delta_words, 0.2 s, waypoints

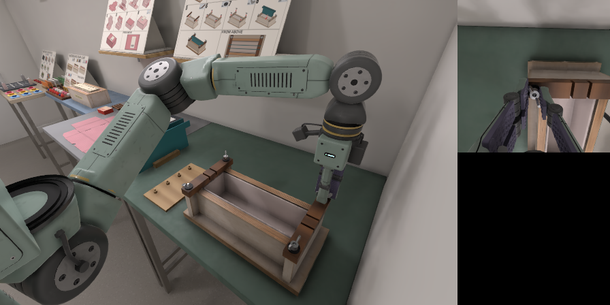R 192 338 349, 0 100 0, -62 0 -79, 16. Base. Camera 478, -3 54 84, 100 5 0

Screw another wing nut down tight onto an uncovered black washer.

R left 1 near 1 tipaway 0 close 16 B500500500
